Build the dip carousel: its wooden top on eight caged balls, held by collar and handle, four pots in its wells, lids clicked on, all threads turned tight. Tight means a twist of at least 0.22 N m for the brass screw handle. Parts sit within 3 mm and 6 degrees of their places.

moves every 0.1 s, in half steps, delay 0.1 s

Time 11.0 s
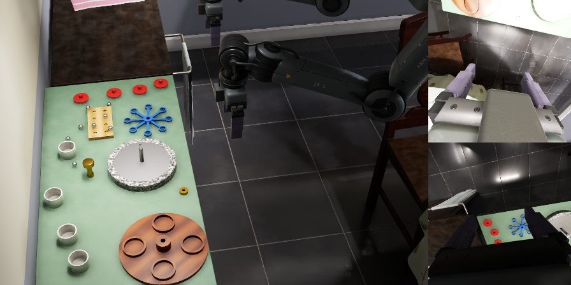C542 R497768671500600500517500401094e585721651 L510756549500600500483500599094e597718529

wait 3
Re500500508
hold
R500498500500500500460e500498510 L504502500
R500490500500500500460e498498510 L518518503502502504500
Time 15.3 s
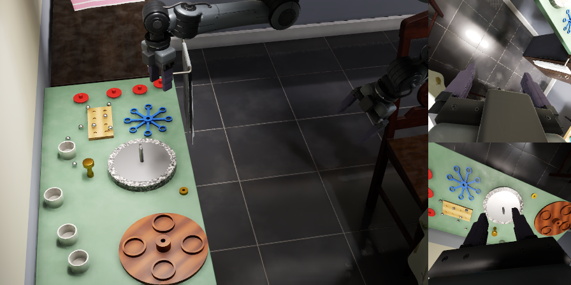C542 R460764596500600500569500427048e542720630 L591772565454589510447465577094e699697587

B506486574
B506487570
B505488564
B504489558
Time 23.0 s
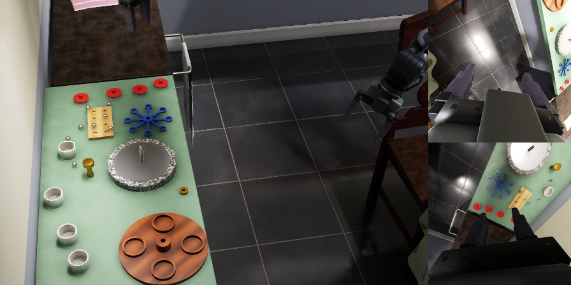C542 R443739639500600500436500423048e466643575 L596773561455589488419465546094e682698628

R500524500e500524502 L500522500e500524500
R500528500e500532500 L500530500e500532500
R500534500e500536500 L500536500e500536500
R500544500e500542502 L500542500e500540500
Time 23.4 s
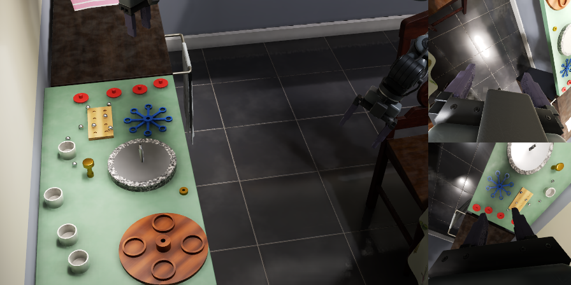C542 R443744639500600500436500423048e466648575 L596778561455589488419465546094e682702628

R500550500e500544504 L500548500e498542498
R500546500e500542502 L500546500e498542498
R500542500e500542502 L500544500e500542500
R500544500e500544502 L500544500e500542500
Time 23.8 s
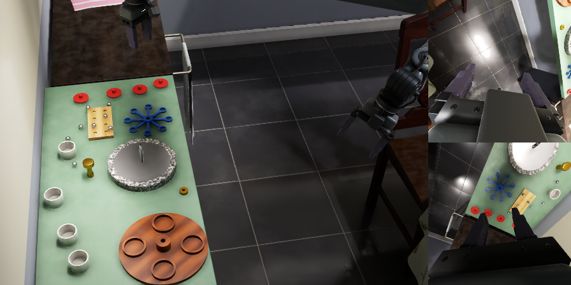C542 R443756639500600500436500423048e466660575 L595789561455589488419465546094e681714628

R500542500e500542502 L500542498e500542500
R500540500e500540500 L500540498e500542500
R500540500e500542500 L500542500e500542500
R500540500e500542500 L500540500e500540500
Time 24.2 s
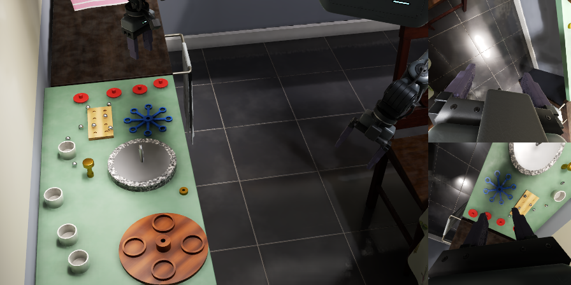C542 R443765639500600500436500423048e466669575 L595799561455589488419465546094e681723628

R500538500e500538500 L500536500e500538500
R500540498e500538502 L500538500e500538500
R500540500e500540502 L500540500e500538500
R500538500e500540502 L500540500e500538500
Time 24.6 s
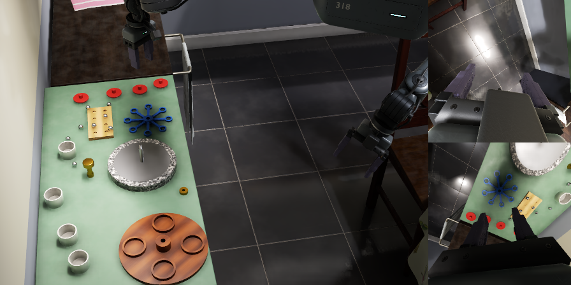C542 R443774639500600500436500423048e466678575 L595807561455589488419465546094e681732628

R498536500e500538500 L500538500e500538500
R498536500e500538500 L500536500e502538500
R500538500e500538500 L500536500e502538500
R502538500e500538500 L500538500e500538502
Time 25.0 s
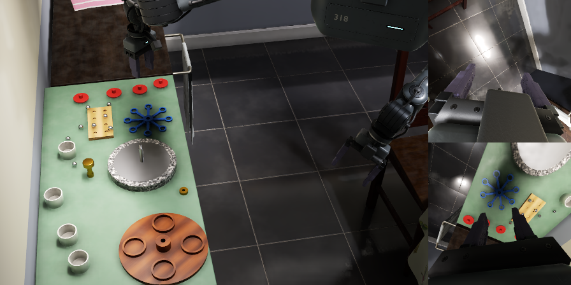C542 R443783639500600500436500423048e466687575 L595816561455589488419465546094e681741628

R500536500e500538500 L500538500e500538502
R500538500e500538500 L500540500e500538500
R500538498e500538502 L500538500e500538500
R500538500e500538500 L502536500e502538500
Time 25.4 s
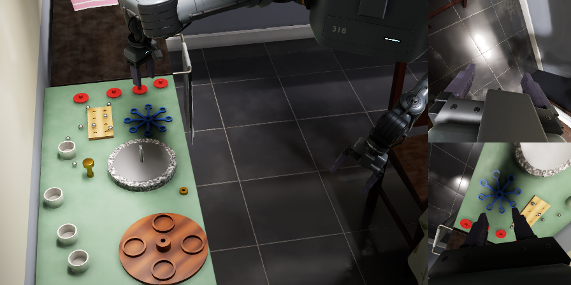C542 R443790639500600500436500423048e466693575 L595824561455589488419465546094e681747628

R500538500e500538500 L500536500e502538500
R500538500e500538502 L500538500e500538500
R500538500e500538502 L500540500e500538500
R500538500e500538500 L500538500e500538500
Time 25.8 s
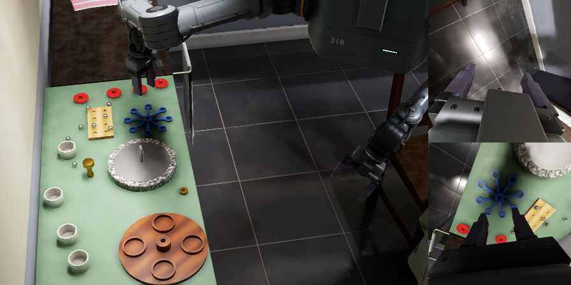C542 R443799639500600500436500423048e466701575 L596832561455589488419465546094e681756628

R500538500e500540500 L500538500e500538500
R500538500e500540500 L500538500e500538500
R500538500e500538502 L500538500e500538500
R500536500e500536502 L500536500e500538500
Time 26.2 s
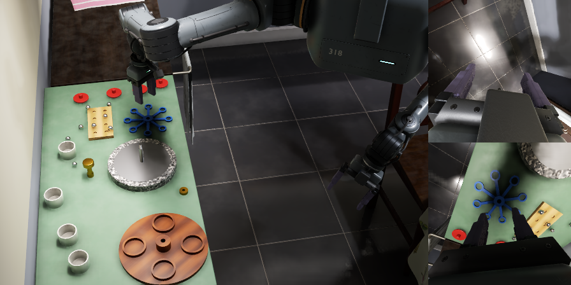C542 R443807639500600500436500423048e466710575 L596841561455589488419465546094e681764628

R500536500e500538500 L500536500e500538500
R500534500e500538500 L500534500e500538502
R500528500e500534498 L500528500e502538502
R500520500e500524500 L500520500e502528502
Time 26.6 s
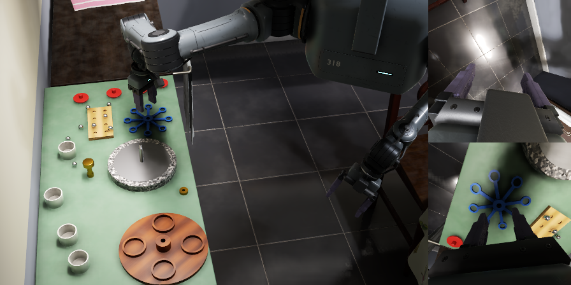C542 R443816639500600500436500423048e466720575 L596849561455589488419465546094e682775628

R500512500e500514500 L500512500e500514500
hold
hold
hold
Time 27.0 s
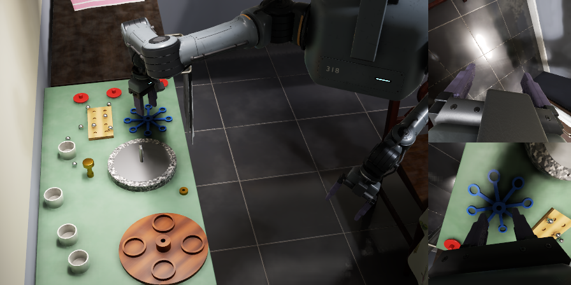C542 R443818639500600500436500423048e466722575 L596851561455589488419465546094e682777628

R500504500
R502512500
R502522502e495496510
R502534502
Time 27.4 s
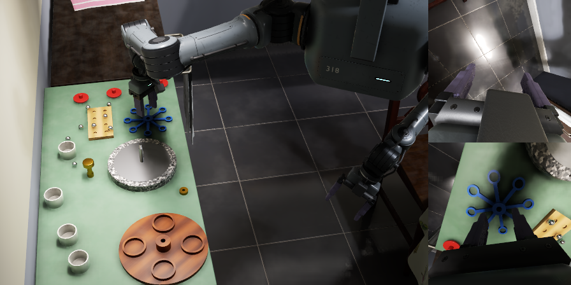C542 R444820639500600500436500423048e466723575 L596851561455589488419465546094e682777628

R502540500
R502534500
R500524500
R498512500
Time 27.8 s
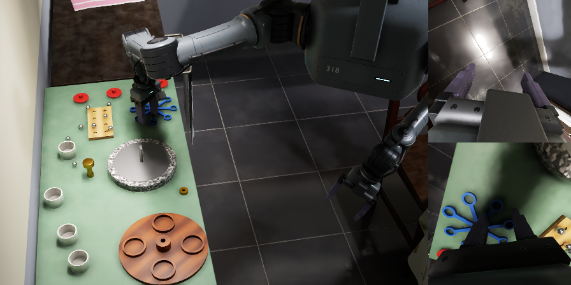C542 R444827639500600500436500423048e465724577 L596852561455589488419465546094e682777628

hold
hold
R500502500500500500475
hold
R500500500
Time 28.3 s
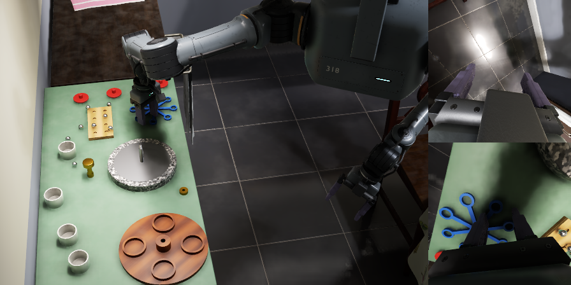C542 R444829639500600500436500423048e465725577 L596852561455589488419465546094e682777628

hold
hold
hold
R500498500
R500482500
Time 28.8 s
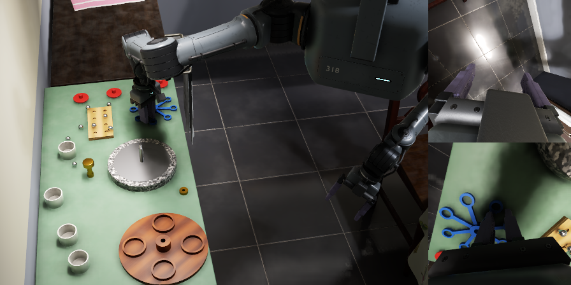C542 R444828639500600500436500423023e465725577 L596852561455589488419465546094e682777628

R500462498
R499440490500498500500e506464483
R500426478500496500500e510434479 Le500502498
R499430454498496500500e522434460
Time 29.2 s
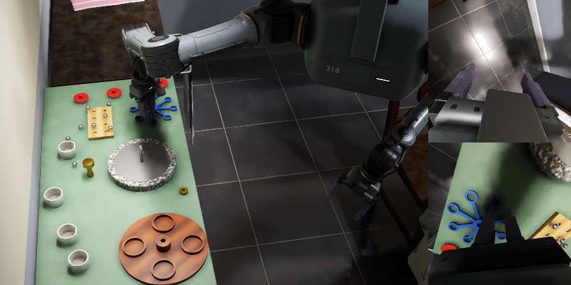C542 R444820638500600500437500422023e466721575 L596852561455589488419465546094e682777628

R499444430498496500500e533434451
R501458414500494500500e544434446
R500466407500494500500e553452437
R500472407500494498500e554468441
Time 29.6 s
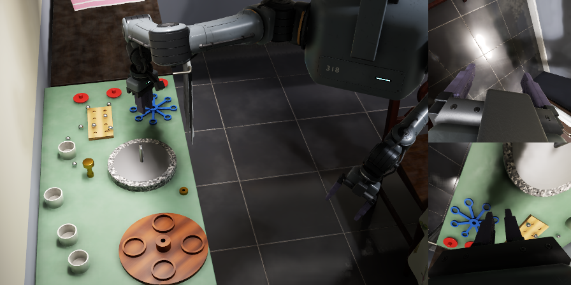C542 R444807624499600500440499420023e473705565 L596851561455589488419465546094e682776628

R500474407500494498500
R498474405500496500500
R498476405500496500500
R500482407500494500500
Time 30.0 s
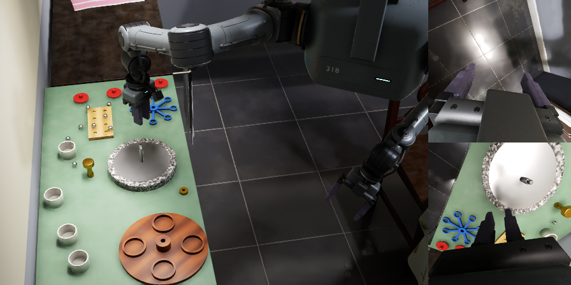C542 R444801603500600500443500418023e486699552 L596852561455589488419465546094e682777628

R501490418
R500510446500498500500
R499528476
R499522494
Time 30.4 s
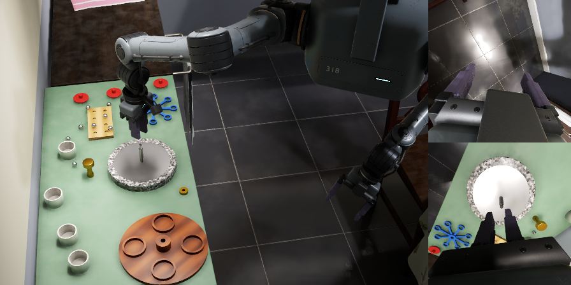C542 R444799586500600500446500416023e496697545 L596852560455589488419465546094e682777628

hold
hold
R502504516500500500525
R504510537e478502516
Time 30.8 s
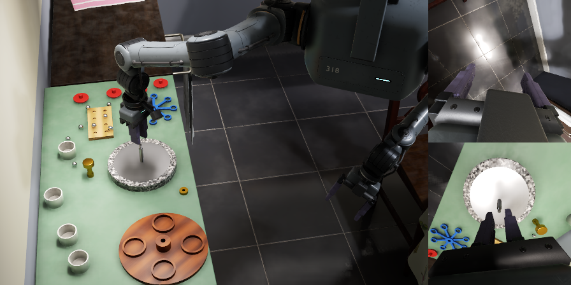C542 R443802585500600500446500416023e496699545 L596852561455589488419465546094e682777628

R504514561 L500500502
R504518577
R505520587
R504522591
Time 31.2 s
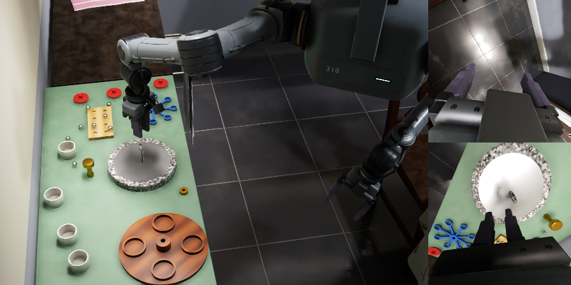C542 R444805597500600500446500416032e489701549 L595851561455589488419465546094e682777628

R504522593
R504522593
R504522591
R506522591e448520569
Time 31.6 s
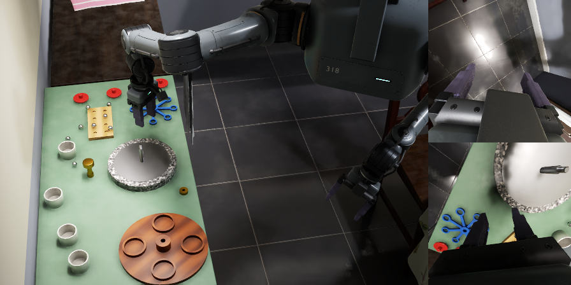C542 R445810618500600500446500416048e477708560 L596851561455589488419465546094e682777628

R506522591
R504522591500500500500
R505520587
R506518581
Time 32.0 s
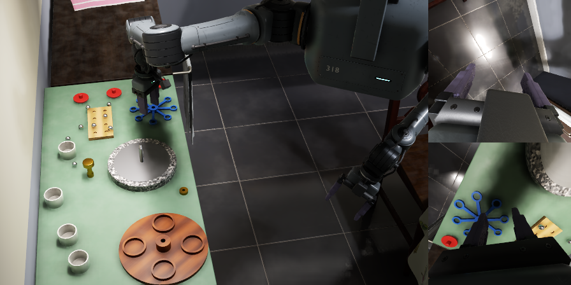C542 R446816641500600500446500416048e464714579 L596852561455589488419465546094e682776628

R503514563
R504510543
R502506520
hold
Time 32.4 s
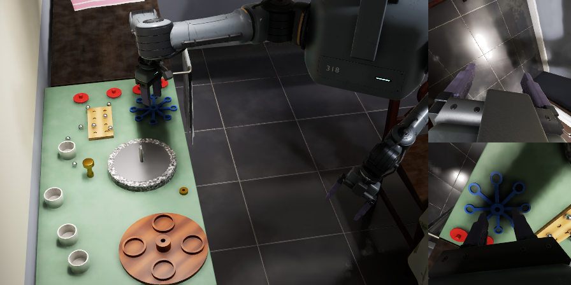C542 R447818652500600500446500416048e460717588 L596852561455589488419465546094e682776628

hold
R500510500
R500522500
R500532502
